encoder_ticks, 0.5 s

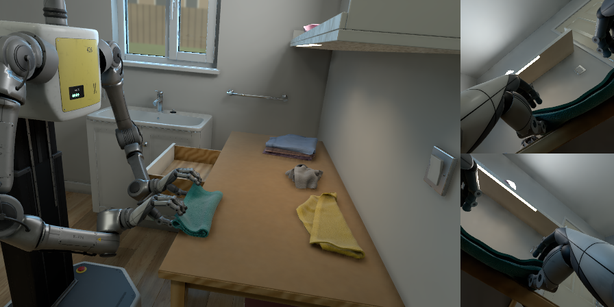R joints 5 29 -61 81 -107 -74 134, 499 -127 842, 97 1 -26, 26 0 97, 37, tips 14 24 134, 25 78 135, 6 77 135, -11 77 131. L joints 3 21 -56 79 -114 -69 132, 498 80 842, 97 0 -26, -26 0 -97, 36, tips 14 -24 134, 25 -76 135, 6 -77 135, -11 -77 131. Torso joints 798. Base. Camera 735 -962 1363, -10 94 -33, 99 14 8
2110,2379,1352,2972,825,1210,3572,37,14,24,134,25,78,135,6,77,135,-11,77,131,2078,2290,1413,2947,750,1258,3551,36,14,-24,134,25,-76,135,6,-77,135,-11,-77,131,798,0,0,2048

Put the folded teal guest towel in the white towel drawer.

2111,2374,1349,2953,820,1204,3586,24,15,29,134,25,70,135,6,67,135,-11,67,131,2081,2285,1411,2928,746,1251,3562,22,16,-31,134,25,-69,135,6,-68,135,-11,-67,131,798,0,0,2048
